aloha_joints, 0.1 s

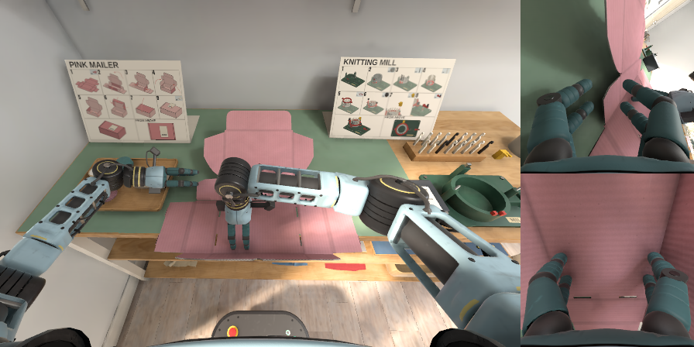R joints 63 7 -85 92 -117 92 84, 382 57 822, 0 0 -100, -100 1 0, 109, tips 18 -62 132, 19 63 132, -19 63 132, -19 -63 132. L joints 23 48 -27 75 -60 66 -126, 527 224 852, 26 -89 -39, -50 -46 73, 40, tips 19 28 131, 19 -28 131, -19 -28 131, -19 28 131. Torso joints 677. Base. Head 0 51. Camera 129 3 1371, 63 0 -78, 0 -100 0
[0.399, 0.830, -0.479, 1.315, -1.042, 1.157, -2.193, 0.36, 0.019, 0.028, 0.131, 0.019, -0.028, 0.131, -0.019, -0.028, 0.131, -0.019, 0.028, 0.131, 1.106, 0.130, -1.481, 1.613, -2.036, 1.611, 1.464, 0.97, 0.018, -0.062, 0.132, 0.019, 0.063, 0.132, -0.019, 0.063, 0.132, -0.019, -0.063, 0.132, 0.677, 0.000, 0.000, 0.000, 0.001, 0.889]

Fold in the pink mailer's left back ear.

[0.399, 0.830, -0.479, 1.315, -1.042, 1.156, -2.193, 0.36, 0.019, 0.028, 0.131, 0.019, -0.028, 0.131, -0.019, -0.028, 0.131, -0.019, 0.028, 0.131, 1.122, 0.273, -1.455, 1.679, -2.006, 1.604, 1.378, 0.81, 0.018, -0.052, 0.131, 0.019, 0.052, 0.131, -0.019, 0.053, 0.131, -0.019, -0.053, 0.131, 0.677, 0.000, 0.000, 0.000, 0.002, 0.889]
